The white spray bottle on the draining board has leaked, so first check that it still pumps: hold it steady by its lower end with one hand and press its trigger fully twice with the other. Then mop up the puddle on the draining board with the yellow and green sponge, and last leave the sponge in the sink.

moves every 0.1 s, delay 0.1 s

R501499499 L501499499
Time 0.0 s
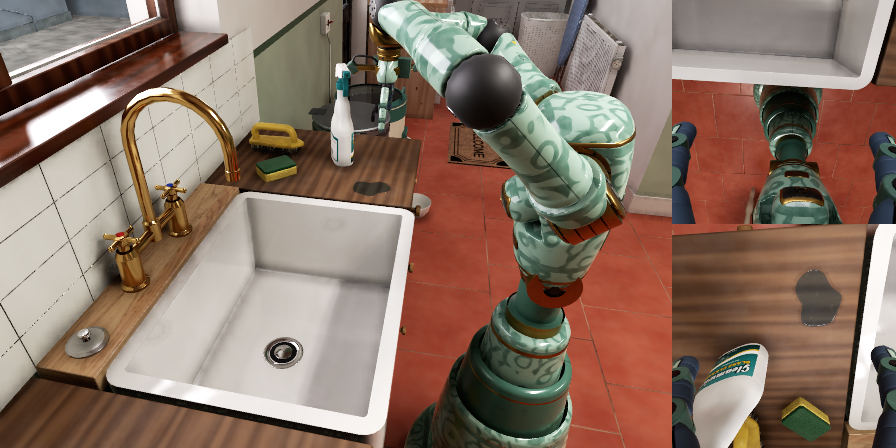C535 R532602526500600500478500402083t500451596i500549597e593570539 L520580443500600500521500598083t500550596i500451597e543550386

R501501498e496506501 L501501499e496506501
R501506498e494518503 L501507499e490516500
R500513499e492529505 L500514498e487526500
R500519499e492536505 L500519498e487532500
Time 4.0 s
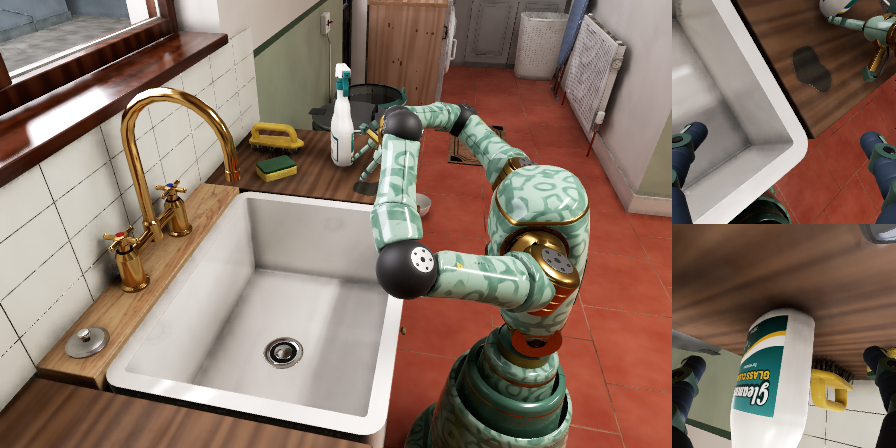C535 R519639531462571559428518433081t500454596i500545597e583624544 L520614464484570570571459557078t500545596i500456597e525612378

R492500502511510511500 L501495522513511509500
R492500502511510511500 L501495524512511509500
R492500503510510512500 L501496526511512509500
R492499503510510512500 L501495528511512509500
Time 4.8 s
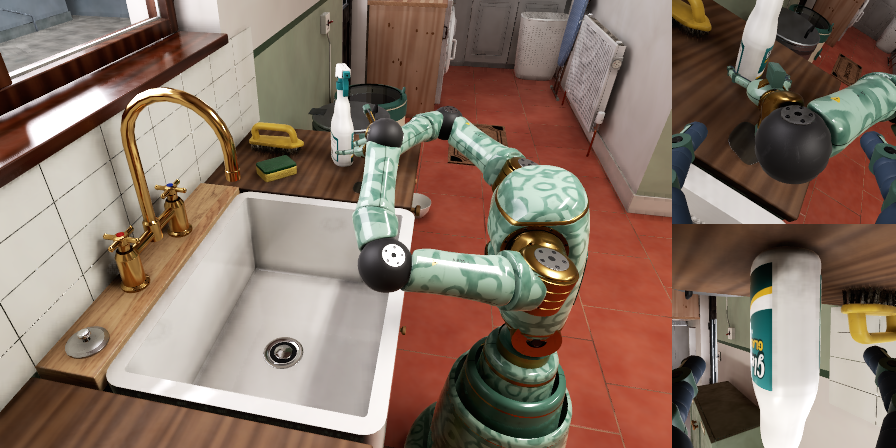C535 R511639535467535588407505463081t500454596i500545597e573624540 L520609489499539592594469514078t500545596i500456597e519621392

R497499500505505506500e491489492 L501493534510512511500
R498499500504503504500 L501494534510512511500
R499499500502502502500e496497497 L501493534510512510500
L501494532510511510500
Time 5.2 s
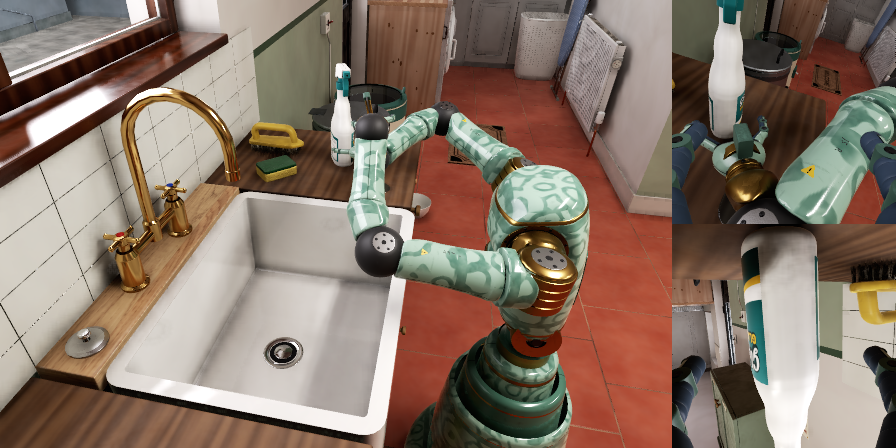C535 R509639535470526592405500469081t500454596i500545597e570620537 L520606505511525596598484493078t500545596i500456597e518626406

R501499499 L501494527509510509500
L501495521507508507500
L501496515505506505500
L501497510504504504500
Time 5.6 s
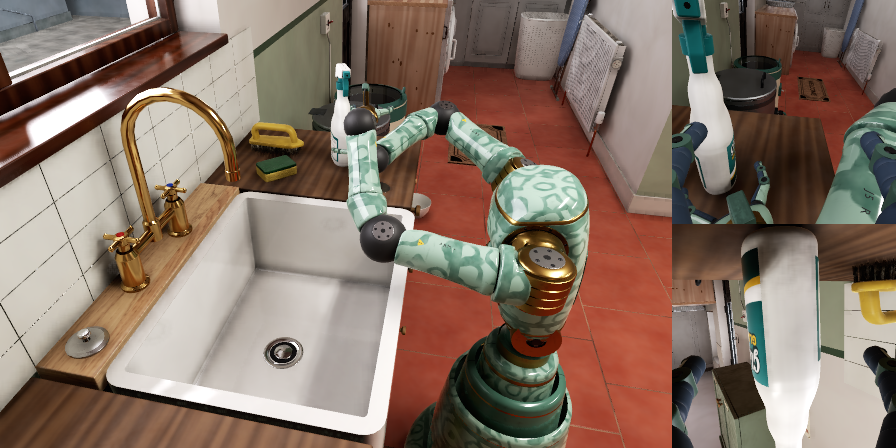C535 R509639536471526592405500470081t500454596i500545597e569619536 L520604516522515596597497478078t500545596i500456597e521630421

L501498504
L501499500
hold
hold
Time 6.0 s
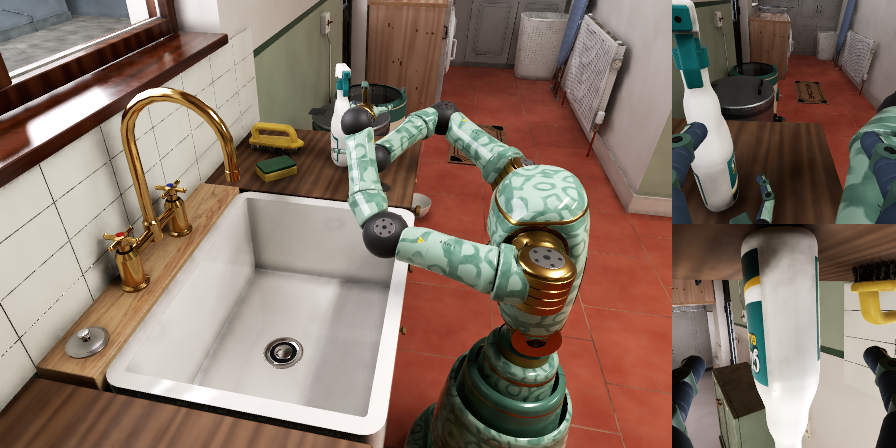C535 R509639535471526592405500470081t500454596i500545597e569619536 L520604519524514596597500475078t500545596i500456597e523630424

hold
L502499498
R502498498 L502498497
Re499496498 L502498497
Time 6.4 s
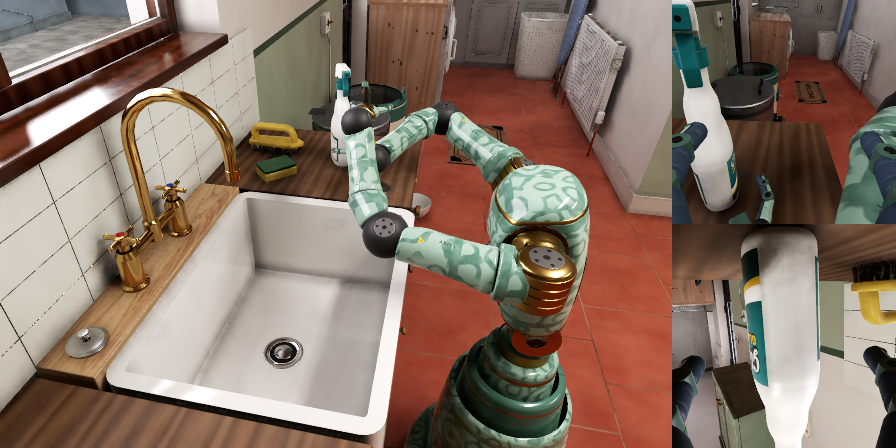C535 R509639535471526592405500470081t500454596i500545597e569619536 L520604519524514596597500476078t500545596i500456597e523630424

hold
L502499498
hold
R501499500
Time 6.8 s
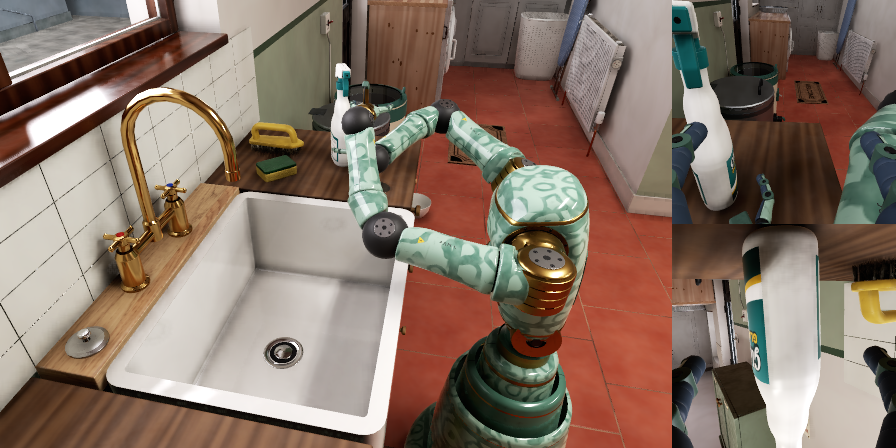C535 R509639535471526592405500470081t500454596i500545597e569618536 L521603518524514596597500476078t500545596i500456597e523630424

R499501506
R497503515500501500500
R494504524500502500500
R492505531
